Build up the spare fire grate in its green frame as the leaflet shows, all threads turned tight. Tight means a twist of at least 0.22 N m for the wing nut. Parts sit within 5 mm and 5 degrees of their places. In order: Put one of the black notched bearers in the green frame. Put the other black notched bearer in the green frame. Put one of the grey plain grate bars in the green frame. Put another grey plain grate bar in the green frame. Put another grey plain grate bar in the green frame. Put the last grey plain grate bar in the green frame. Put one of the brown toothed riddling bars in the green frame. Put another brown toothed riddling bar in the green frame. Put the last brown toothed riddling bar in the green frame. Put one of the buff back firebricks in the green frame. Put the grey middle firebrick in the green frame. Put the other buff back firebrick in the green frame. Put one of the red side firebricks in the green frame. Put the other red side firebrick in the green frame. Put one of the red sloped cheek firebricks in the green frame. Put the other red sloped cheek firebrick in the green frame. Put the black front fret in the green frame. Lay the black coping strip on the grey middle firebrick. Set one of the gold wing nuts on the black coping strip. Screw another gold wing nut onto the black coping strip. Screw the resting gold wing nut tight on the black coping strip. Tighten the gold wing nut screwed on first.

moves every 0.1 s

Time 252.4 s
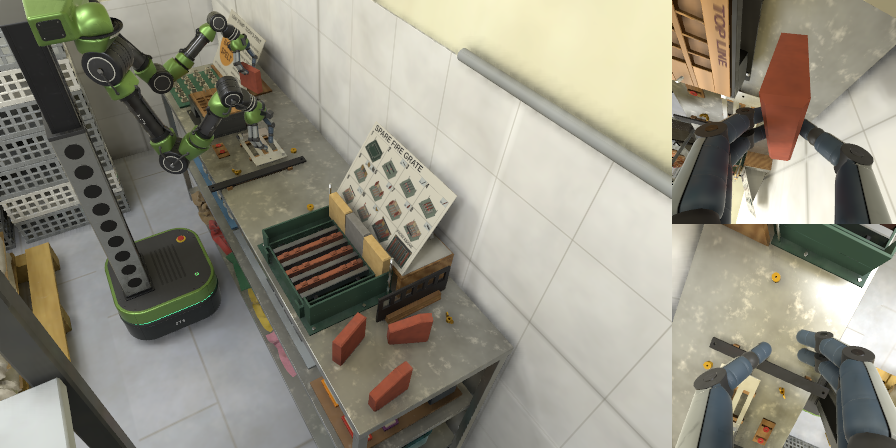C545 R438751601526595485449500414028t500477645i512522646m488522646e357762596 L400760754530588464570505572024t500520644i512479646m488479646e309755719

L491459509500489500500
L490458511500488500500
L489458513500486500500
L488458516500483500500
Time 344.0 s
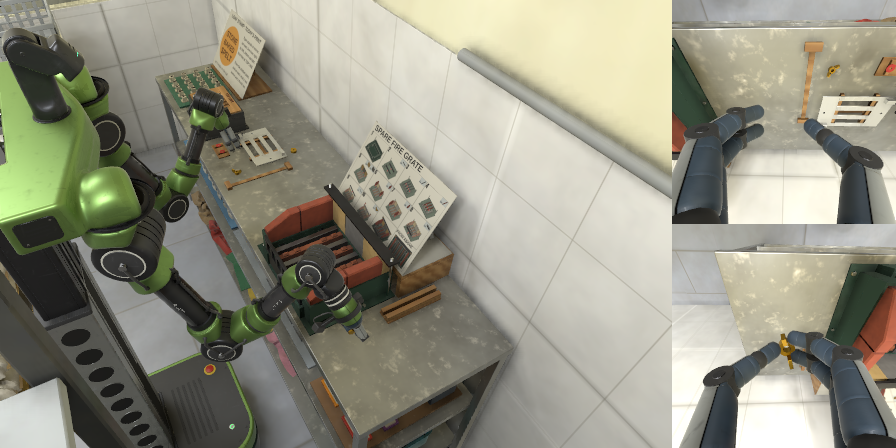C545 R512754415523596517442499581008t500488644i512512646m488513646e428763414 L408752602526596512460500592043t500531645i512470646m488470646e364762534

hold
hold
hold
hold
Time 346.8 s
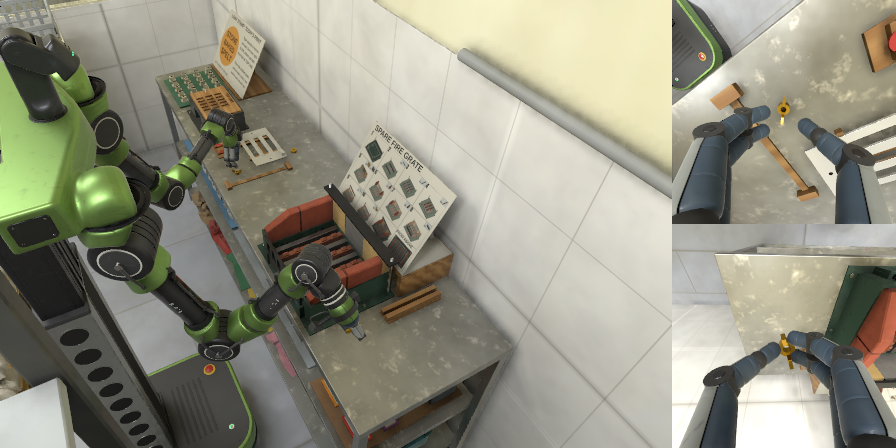C545 R511753415523596517442500581008t500488644i512512646m488513646e428763414 L398798635500600495513505599030t500524646i512477647m488477647e360759544

hold
hold
hold
L500503499
L500508499500501501500
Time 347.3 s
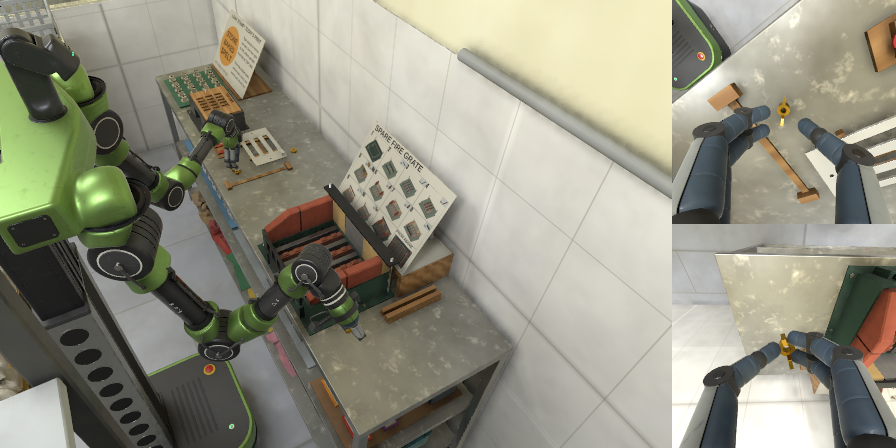C545 R511754415523596517442500581008t500488644i512512646m488513646e428763414 L398800635500600495513505599030t500524646i512477647m488477647e360759543

L500514499
L500518499
L500521499
L500520499t500496500i500504500m500504500
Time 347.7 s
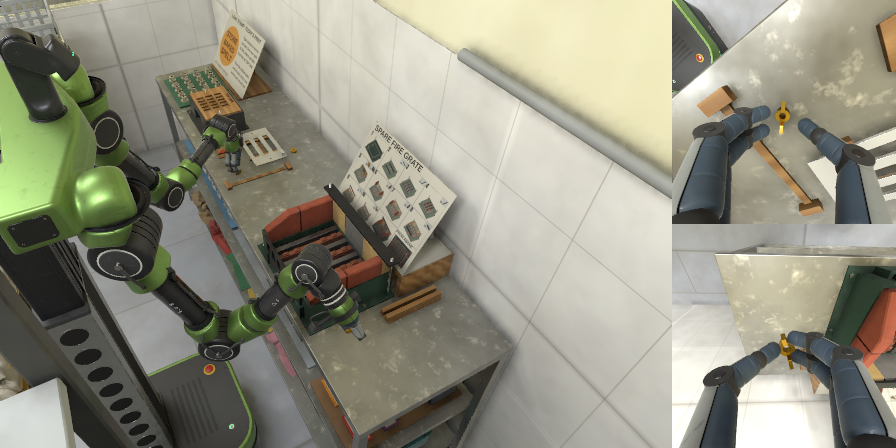C545 R511754415523596517442500581008t500488644i512512646m488513646e428763414 L398805635499600495514505599030t500524646i512477647m488477647e360760543

L499516499t500496499i500503499m500502499
L499510499t500497500i500503500m500503500
L499505499t500496499i500503499m500503499
Lt500493498i500506499m500506499
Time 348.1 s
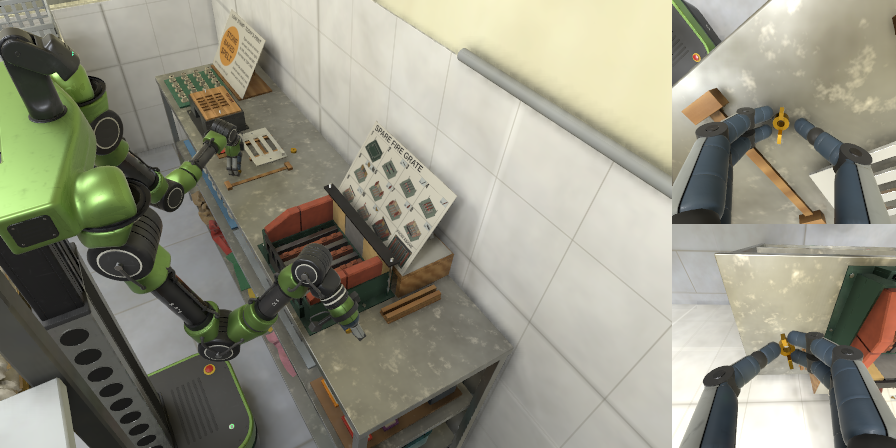C545 R511753415524596517442500581008t500488644i512512646m488513646e428763414 L399809635499600495514505599023t500520645i512480646m488480646e360760542

Lt500491497i500507498m500507498
Lt500493498m500505499
Lt500492497i500507498m500507498
Lt500492498i500507498m500507498
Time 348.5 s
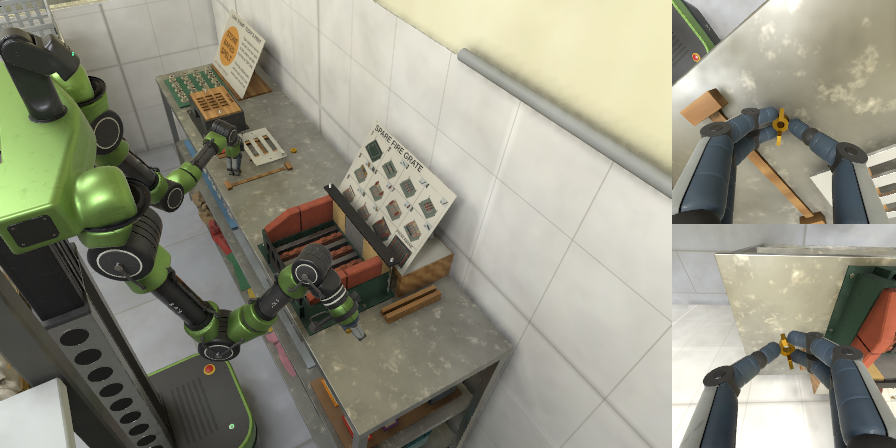C545 R511754415523596517442500581008t500488644i512512646m488513646e428763414 L399810635499600495514505599010t500513643i512485645m488486645e360760542

Li500508498
Lt500493498
Lt500492497m500506498
Li500508497
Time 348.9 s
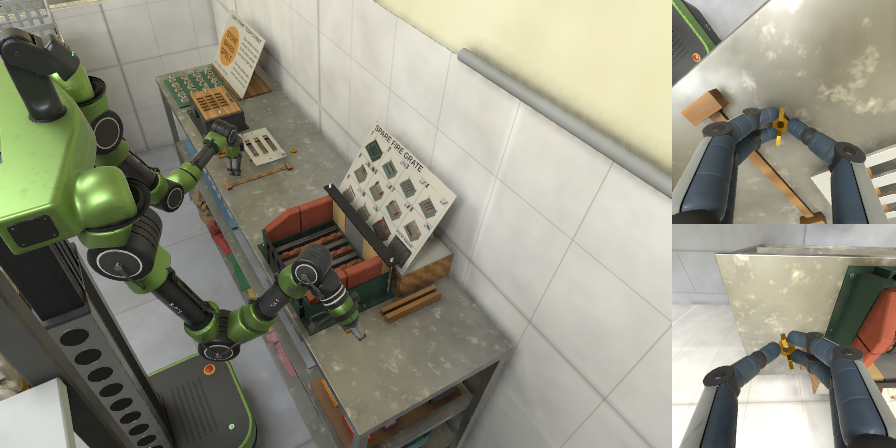C545 R511754415524596517442500581008t500488644i512512646m488513646e428763414 L399810635499600495514505599008t500512643i512486645m488487645e360760542

hold
R500499501500499500500 L499499499
R503499507500496501500 L499492499
R507499516499491502500 L500481498
R515498532498482503500 L505463496500499500500
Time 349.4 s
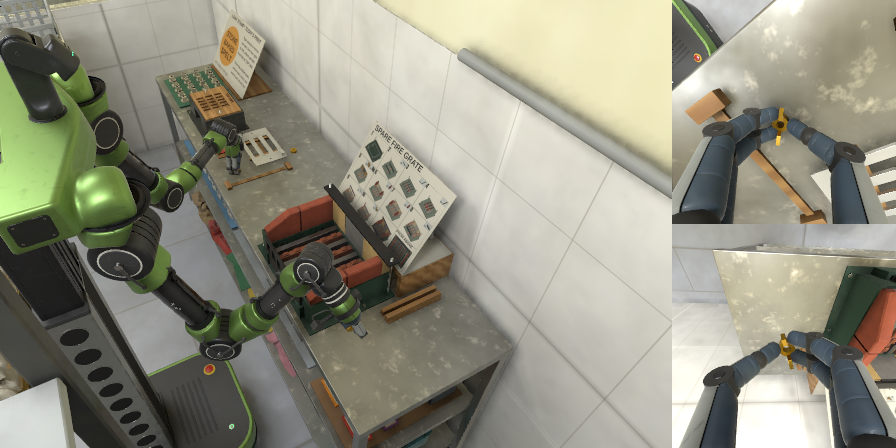C545 R512753417522596518439499579008t500488644i512512646m488513646e429762415 L398808635499600495514505599008t500512643i512486645m488487645e360760542

R522498546496474505500 L512449491500498500500
R528497558495468505500t500505499i500495498 L523443483500496500500
R531498564495466506500t500506498m500492497 L533444475500495500500
R532499567494466505500t500507497i500493497m500491497 L542450469500494500500
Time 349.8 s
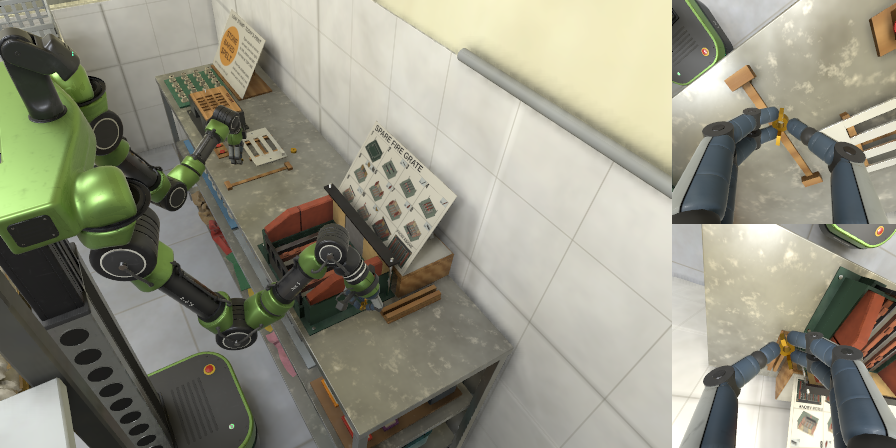C545 R520753435510598517416499554008t500487644i512512645m488513646e439758421 L405791630499600495511505599008t500512643i512486645m488487645e363759543

R531500568494466505500t500509496 L547455465500493500500
R531501569493466503500t500510496i500493497m500490496 L551461462500492500500
R530502569493467503500 L553465461499492500500
R530504569493468502500 L554470459499492500500
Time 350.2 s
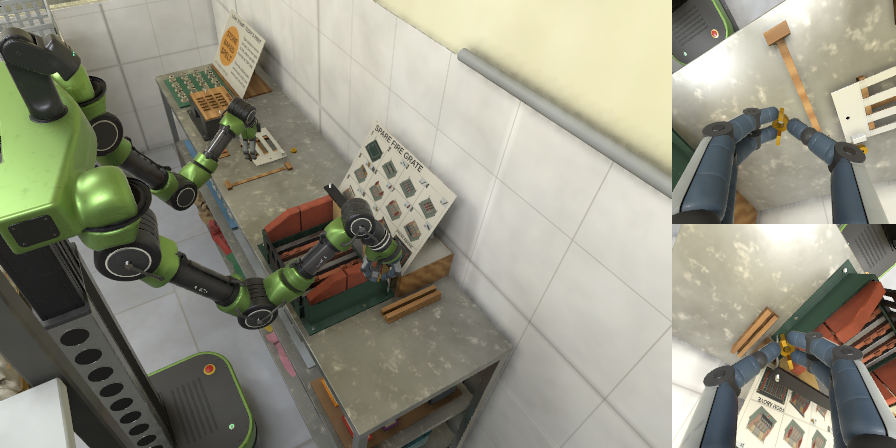C545 R531754459498599510402496517007t500488644i512512645m488513646e450749431 L422777618499600496502504600008t500512643i512486645m488487645e372757542

R530507566493470501500 L555473459499492500500
R526512559494474500500 L555476458500491500500
R521515548495479499500 L556477458500491500500
R512517529497486499500 L557479457500491500500
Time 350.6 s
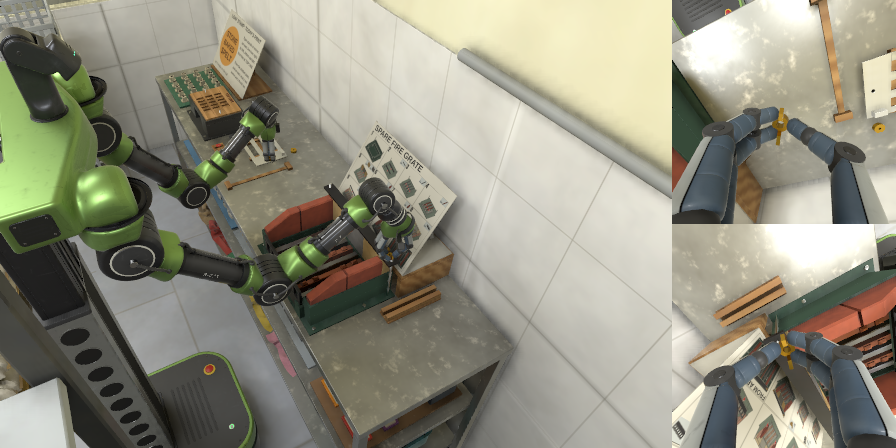C545 R540757480494600500401494486007t500488644i512512645m488513646e457740442 L442768604500600496492504600008t500512643i512486645m488487645e384752541

R505516513 L557480457499491499500
R501511502 L557483457499491499500
Rt500505498i500496498m500493497 L557484456500490499500
L558487456500489500500
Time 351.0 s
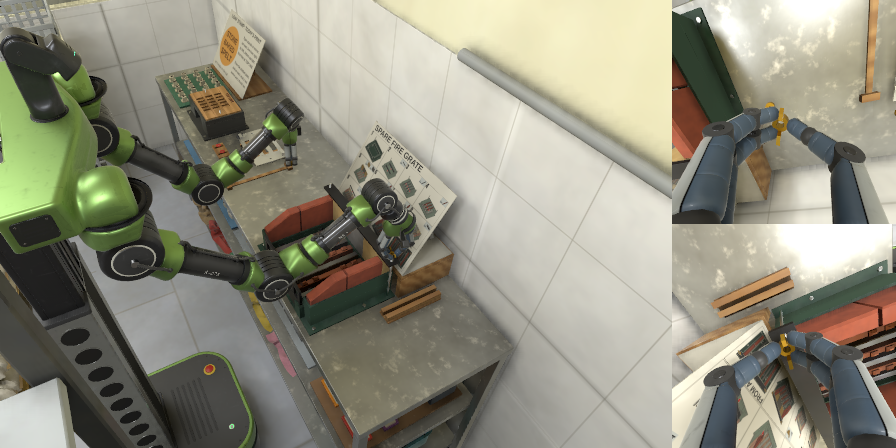C545 R542762483495600499402495479007t500488644i512512645m488513646e457740443 L462762590501600495481505598008t500512643i512486645m488487645e397745538

R499500499 L558488457500489500500
Ri500496499 L558491457500489500500
L556492458500489499500
L550496462500489499500
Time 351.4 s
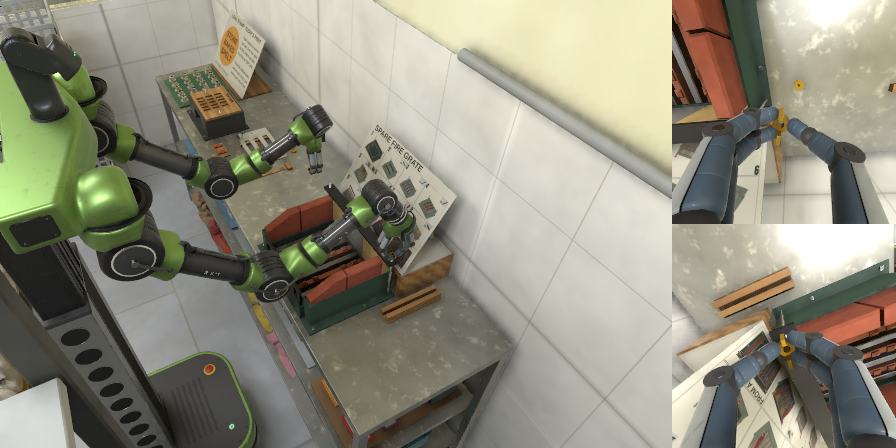C545 R542762483495600499402495479008t500487644i512512645m488513646e457740443 L482759575501600496468504595008t500512643i512486645m488487645e411734533

L541500468500491499500
L526506479500494500500
L513510489
L503508497
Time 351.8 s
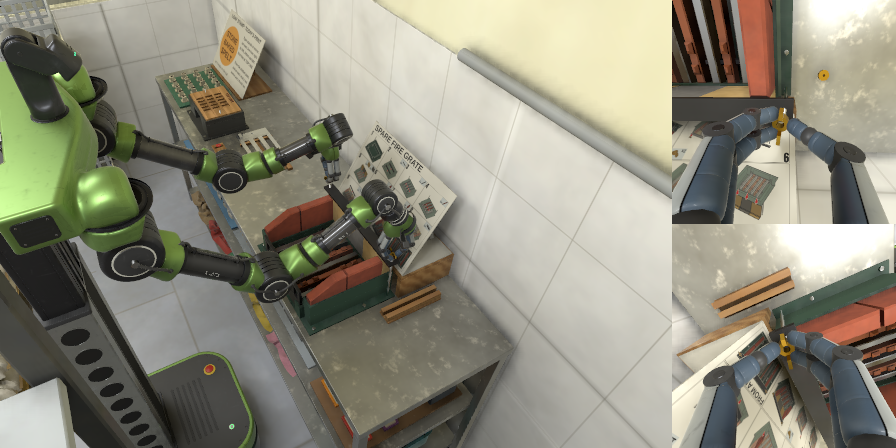C545 R542762483495600499402495479008t500487644i512512645m488513646e456740443 L494761567501600496460504591008t500512643i512486645m488487645e419725530

hold
L498500500499500499500
hold
hold
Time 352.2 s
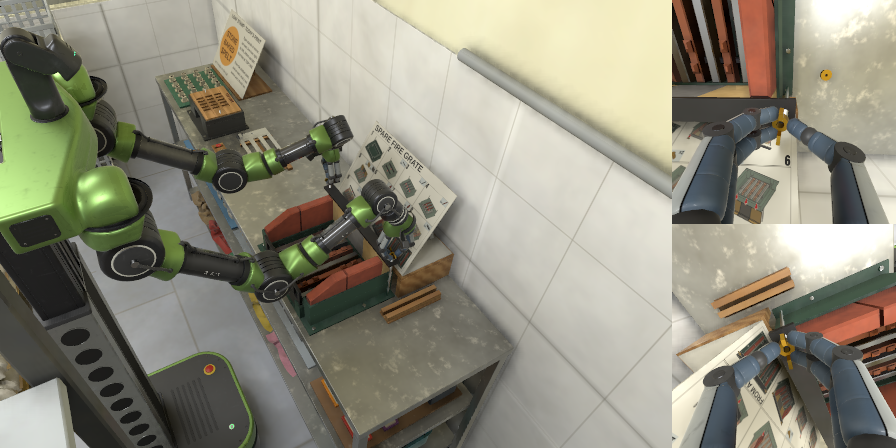C545 R542762483495600499402495480008t500487644i512512645m488513646e456740443 L494762567502600495459505591008t500512643i512486645m488487645e419725530

R499500500501500500500 L498499501
L498500503500500501500
R499500500501500500500 L498500503499500501500
R499500500 L498500502
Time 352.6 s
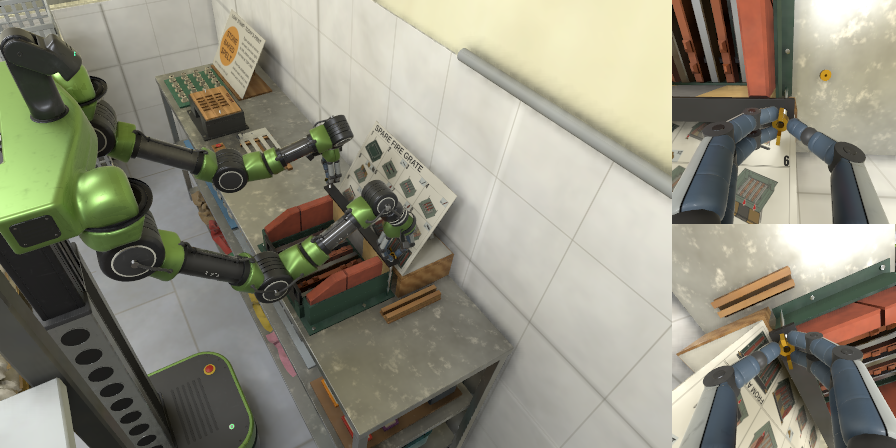C545 R542762483495600500402495479008t500487644i512512645m488513646e456740443 L494762567501600495459505591008t500512643i512486645m488487645e419725530

R499502500 L498501501
R499503500 L499502500
L499502500
hold
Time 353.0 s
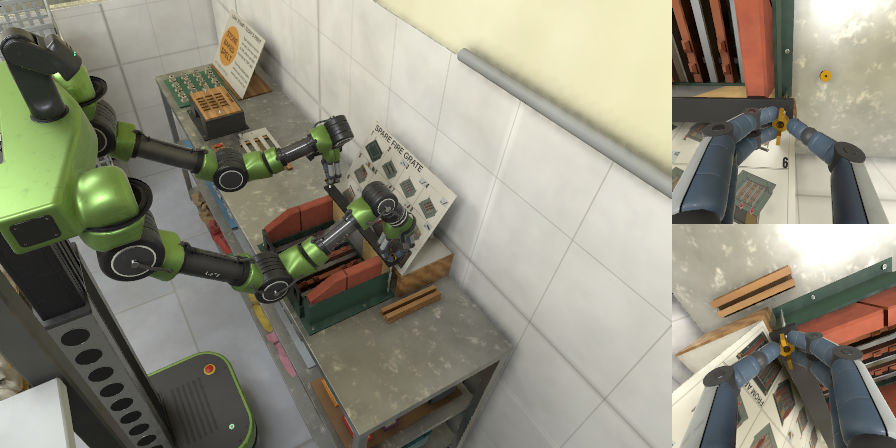C545 R542763483495600500402495479008t500487644i512512645m488513646e456740443 L494763568501600494459506591008t500512643i512486645m488487645e419725530

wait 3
L498499500
R498499500 L497499500
hold
hold
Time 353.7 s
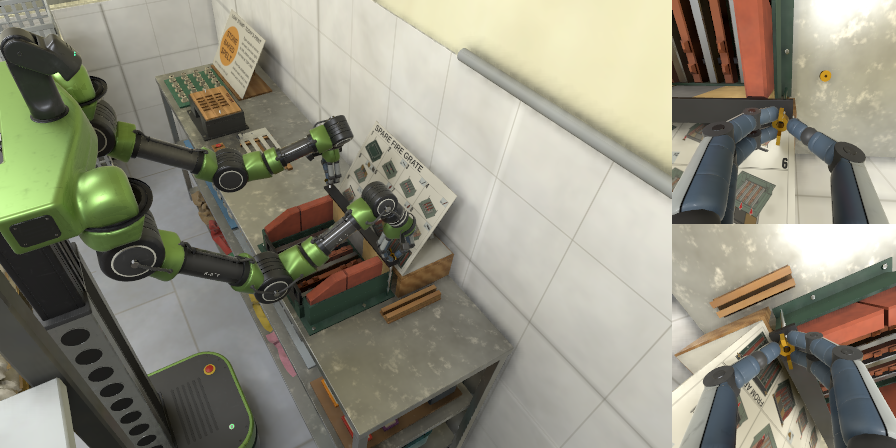C545 R542763483495600500402495479008t500487644i512512645m488513646e456740443 L494763568501600494459506591008t500512643i512486645m488487645e419725530

hold
L498499500500500501500
R498500500501500500500 L498500500500500502500
R498501500 L498502500
R499503499 L498504499
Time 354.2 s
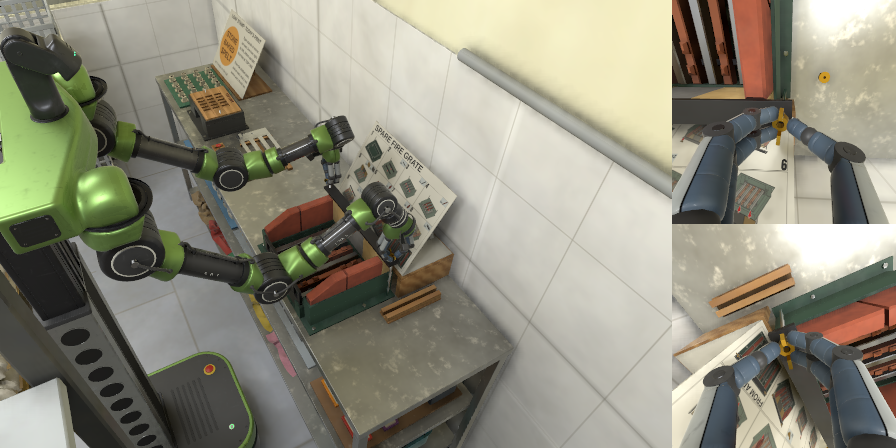C545 R542764483495600501402495479008t500487644i512512645m488513646e456741442 L494764568499600494459505591008t500512643i512486645m488487645e420724530

R499505499 L498506499
R499507499 L498507500
R498508500t500506498 L498508500
R498506500500502500500 L498506500500502500500
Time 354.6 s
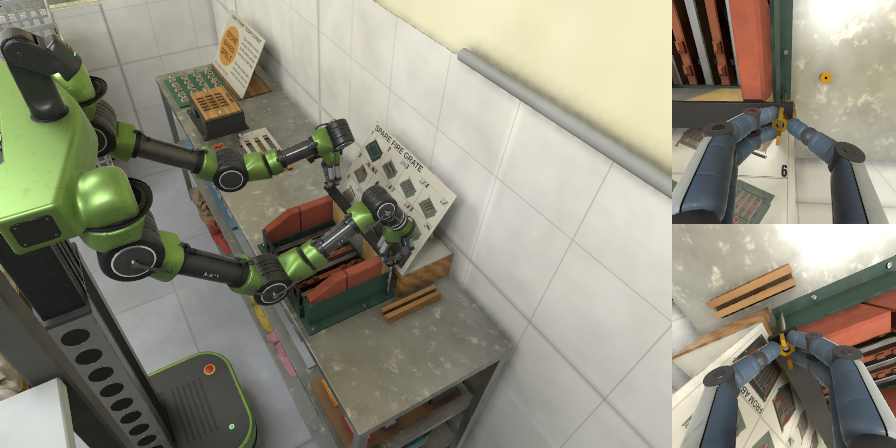C545 R542766483495600501402495479008t500487644i512512645m488513646e455741442 L494766568499600494459505591008t500512643i512486645m488487645e419725530

R498503500500513500500 L498503500500513500500
R498502499500527500500t500507498 L499501500500527500500i500509497
R497502499500541500500t500508497i500495498m500492497 L499500500500540500500
R497502499500548500500t500509497i500493498m500490497 L500500499500548500500
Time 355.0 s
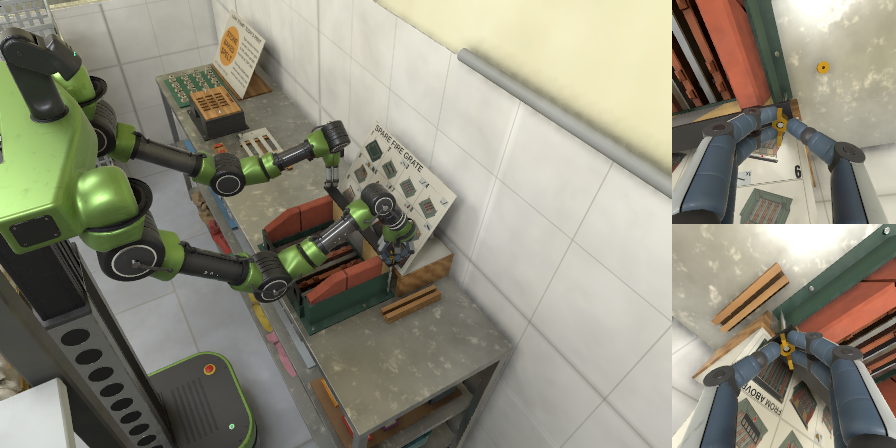C545 R542766483496600503401496511007t500488644i512512645m488513646e455741443 L494767568497600495490505599007t500511643i512487645m488487645e417728529

R497502499499548500500t500509496i500493497m500490496 L499500499500548500500
R497502499499543501500 L499500499501543499500
R497502500499529500500 L499500500501529499500
R498502500500515500500
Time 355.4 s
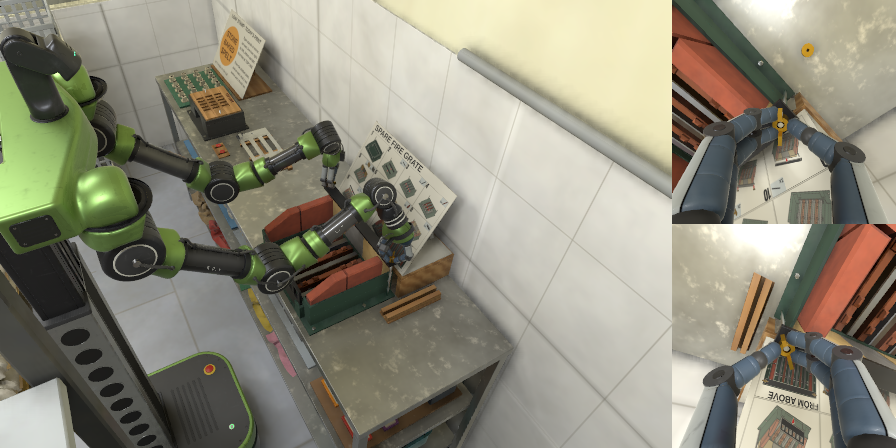C545 R542766483498600504416496554007t500488643i512511645m488513646e457737447 L495767568496600497535504594007t500512643i512487645m488488645e412735528

L498500500
L498500500500502500500
hold
hold
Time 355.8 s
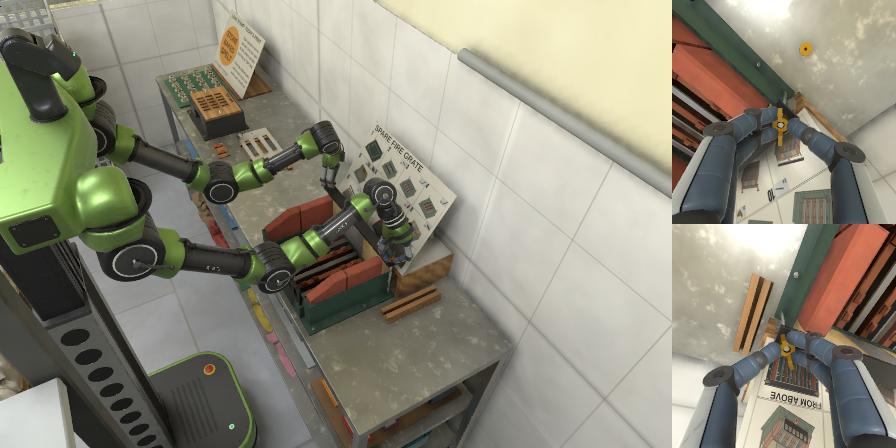C545 R542766483498600504417496555007t500488643i512511645m488513646e457737448 L495767568496600497537504593007t500512643i512487645m488488645e411736529

R497499500t500507498i500495498m500492497 L497498499t500493498i500505498m500504499
R496496500t500502499i500498499m500497499 L496496498t500498499i500502499m500501499
R496496500t500499500i500501500m500501500 L496495497t500501500i500499500m500499500
R495495500t500498500i500502500m500502500 L497495496500499500500t500502500i500498500m500498500
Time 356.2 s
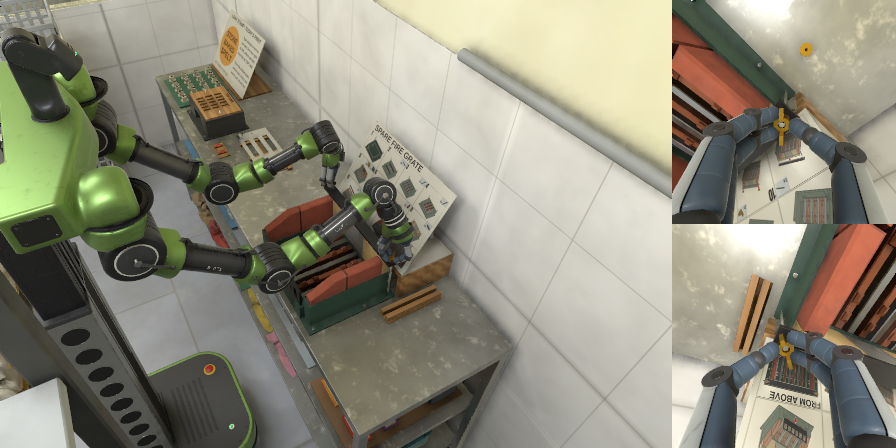C545 R541766483497600504417495555010t500486644i512512645m488513646e457737448 L495766567496600497537505593011t500514644i512487645m488487645e411736528

R492495498500497499500t500498499i500504500m500504500 L499494494500497499500t500502499i500496500m500497500
R488495496500494499500t500497499i500505500m500505500 L502494492501494499500t500503499i500495500m500496500
R484497495499492499500t500488501i500513501m500512501 L505495487501492499500t500511500i500488501m500489501
R480498496499492499500t500485501i500512501m500511500 L507497482501492499500t500514501i500489501m500489501
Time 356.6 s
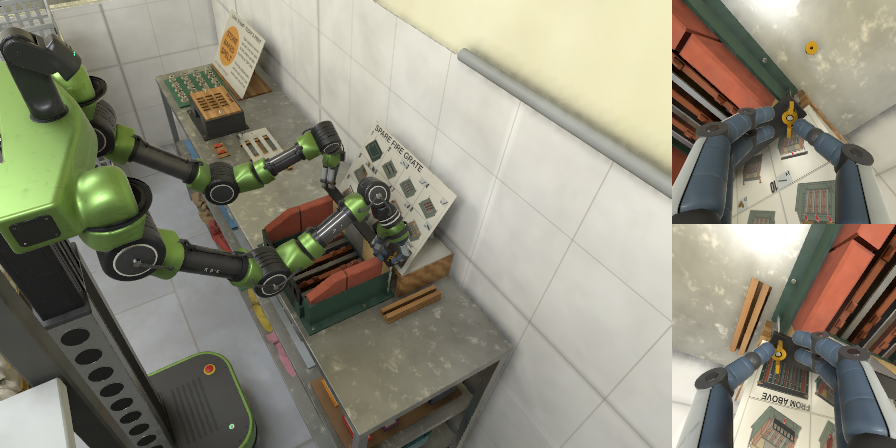C545 R537765482498600504413497550025t500478644i512520646m488521646e455740447 L496765564497600497531503595025t500522644i512479646m488480645e412735527

R477499502499492499500t500488502i500510501m500509500 L503498477501492499500t500511502i500491501m500490501
R475500509499492499500t500496501m500505500 L497499474501492499500t500505502m500494501
R479500517499492500500 L487499476501491499500
R486499522499491499500 L480500481501492499500t500497500
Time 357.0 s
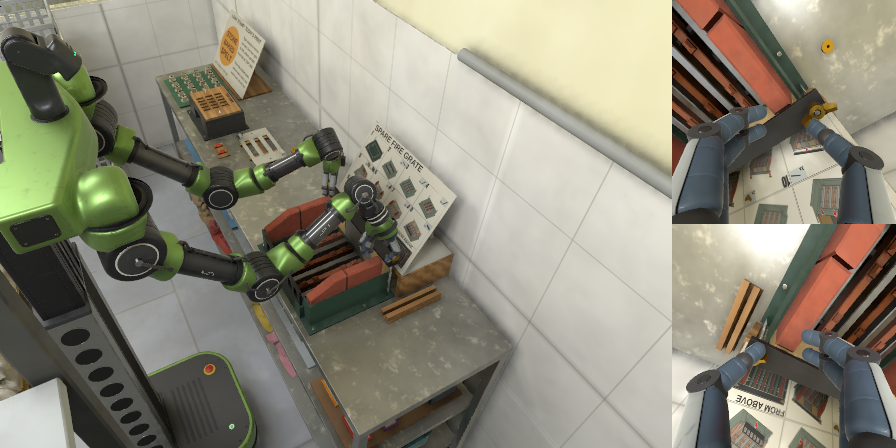C545 R530765485499600502409498541039t500471645i512527646m488528646e449744446 L495764556499600499522502598044t500534646i512473646m488473646e412736523

R499499522499491499500i500501500 L475501493501492499500t500495499
R508499519499491499500 L473501505501491500500t500494499
R517498511499492499500 L480500516500491499500i500499500
R521499502499493499500 L490501523500491500500t500499500
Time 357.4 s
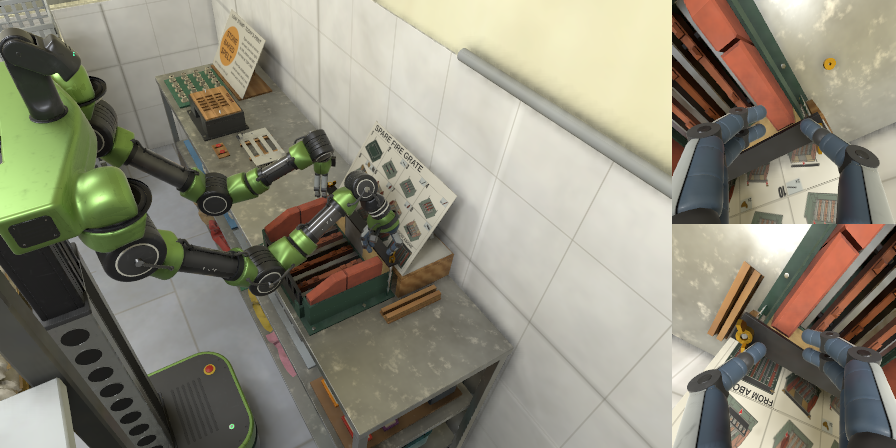C545 R533765491500600501405499532039t500471645i512528646m488528646e450742449 L488764557500600500512500599037t500526645i512473646m488473646e408741522

R521500491499495499500 L502501525500494500500
R517500483 L512501522t500502500
R508500477 L520500513t500503501
R498500475 L523499504t500504501
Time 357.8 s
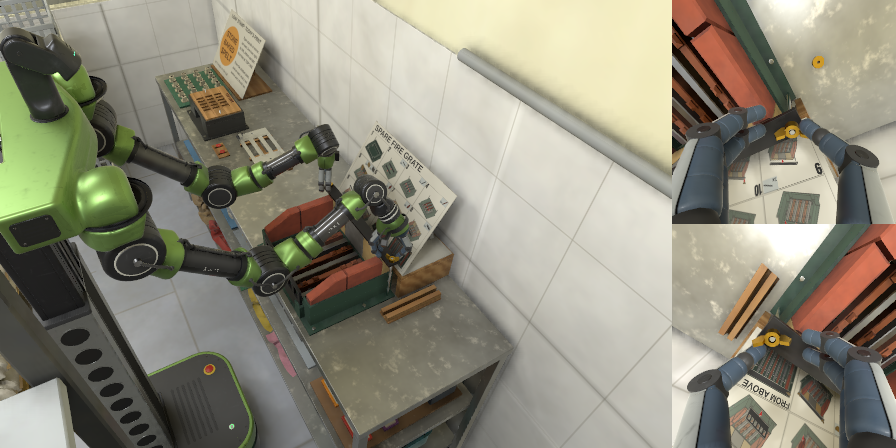C545 R539765485500600500404500529039t500471645i512528646m488528646e453740448 L492765565500600500508500600037t500526645i512472646m488473646e410737526

R486500479 L522498492t500504501
R479499485 L517498483t500504500
R475499496 L508499477t500502500
R476499505 L498500475
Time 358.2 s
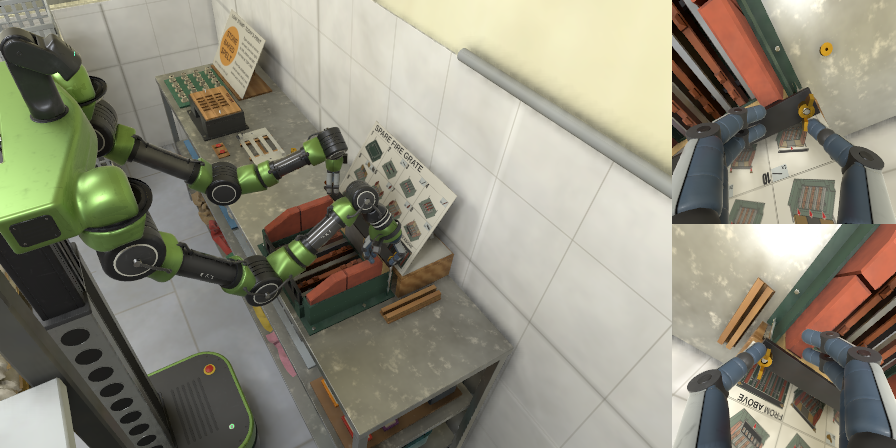C545 R533765481501600500404501529039t500471645i512528646m488528646e449745444 L498765560500600500508500600044t500534646i512472646m488473646e415733524

R481500516 L487500478t500497500
R488500521 L479500484
R499499523 L473501494t500493499
R508498521 L470501505t500493499
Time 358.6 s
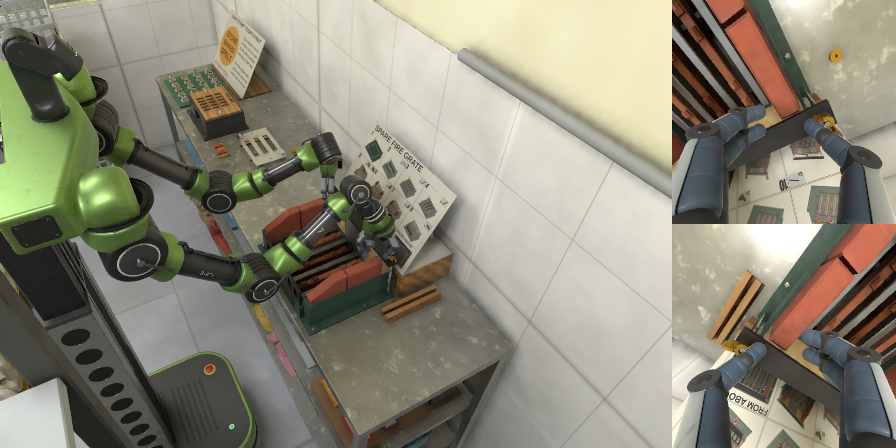C545 R530766487500600500404500529039t500471645i512528646m488528646e447745447 L493765554500600500509500600040t500530646i512472646m488473646e411738521

R516498515 L477500516
R522499507 L487500523
R523500495 L500501525t500501500
R519501485 L510500523500499500500t500503500
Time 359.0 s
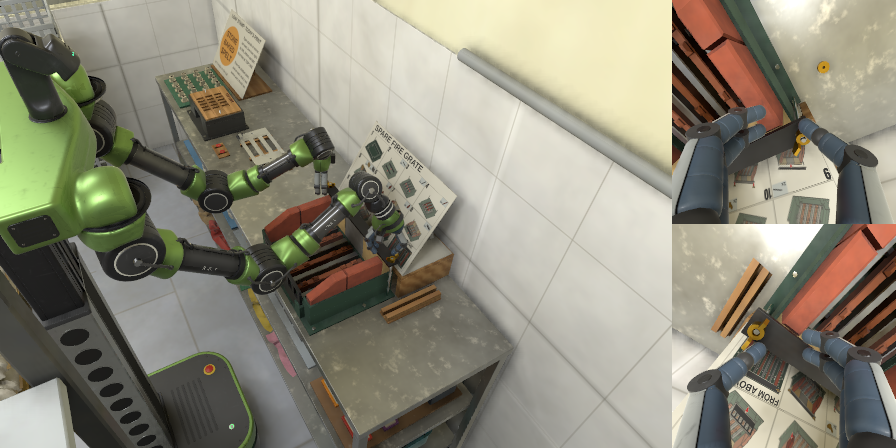C545 R537765489500600500404500529039t500471645i512528646m488528646e452740449 L489765562500600500508500600035t500525645i512472646m488473646e408740524

R510500478 L519500514
R500499475 L522499505t500505501
R489499478 L522499493
R481499483 L518498484t500504501
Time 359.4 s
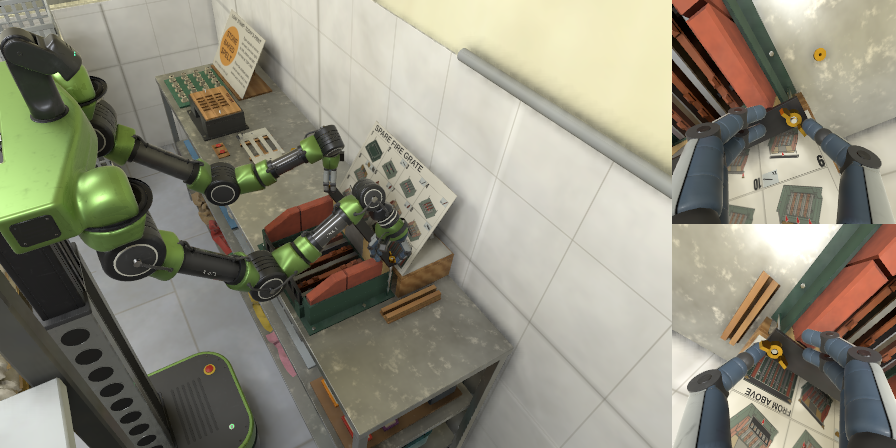C545 R537765482500600500404500528039t500471645i512528646m488528646e452742446 L496765563500600500507500600041t500530646i512472646m488473646e413734526

R476500493 L509499477
R475499503 L499499475
R479500514 L488500477t500497500
R486499521 L479500483
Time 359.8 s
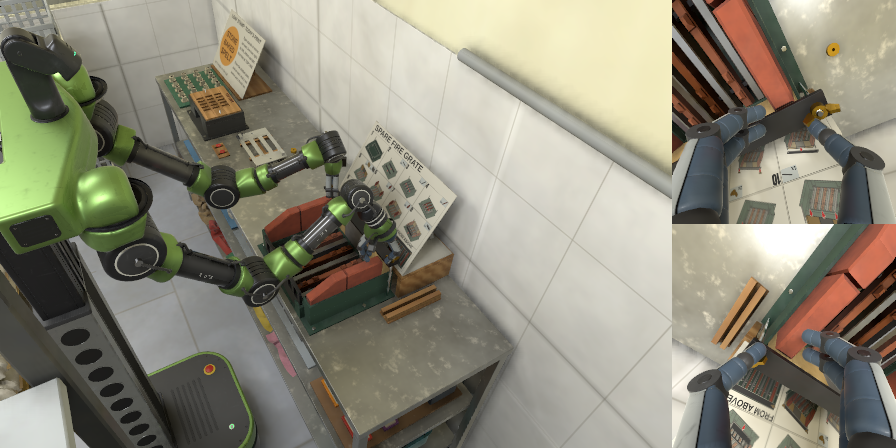C545 R530766483501600500404500528039t500471645i512528646m488528646e447747444 L497765556501600500508500600046t500535646i512472646m488473646e414735522

R497499523 L473501493t500494499
R506498522 L470501504t500493499
R515499516 L477500516
R521499509 L486500523
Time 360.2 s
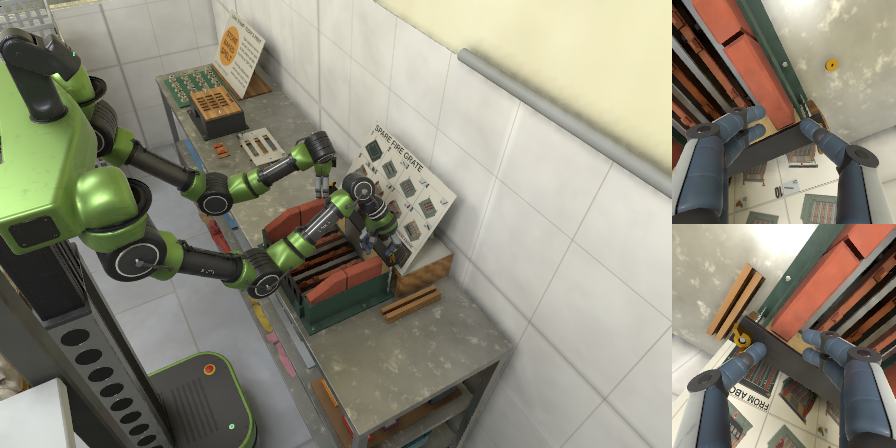C545 R532766490500600500404500529039t500471645i512528646m488528646e449743448 L489765556501600500508500600037t500527645i512472646m488473646e408741522

R523500498 L499501525
R520500488 L509501523t500503500
R512500480 L518500515
R502500475 L522499506t500504500
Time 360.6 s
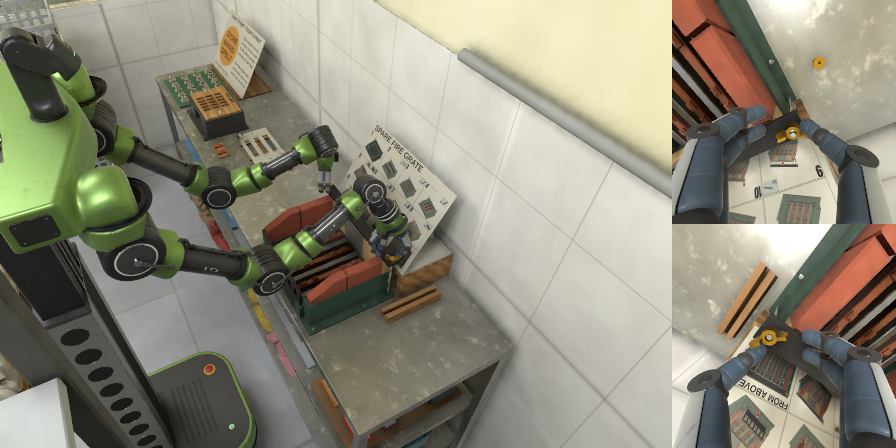C545 R539766486500600500404500528039t500471645i512528646m488528646e453740448 L492766564500600500507500600037t500527645i512472646m488473646e410738525

R491499476 L522498494t500504500
R482499481 L519498485t500504501
R477499491 L510499478
R475500501 L500499475
